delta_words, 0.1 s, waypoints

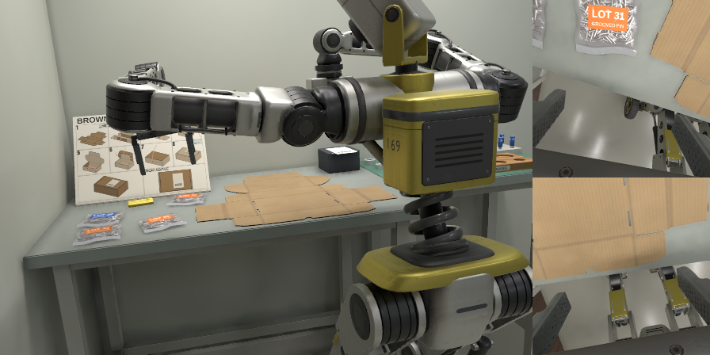R 157 159 1208, 0 100 0, 97 0 25, 110. L -252 214 1102, 8 100 3, 94 -9 31, 110. Base. Camera 386, -2 23 97, 100 7 0

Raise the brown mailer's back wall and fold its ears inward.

R away 1 L right 3 down 9 away 3 tipaway 1 ccw 1 tipright 1 B499500500
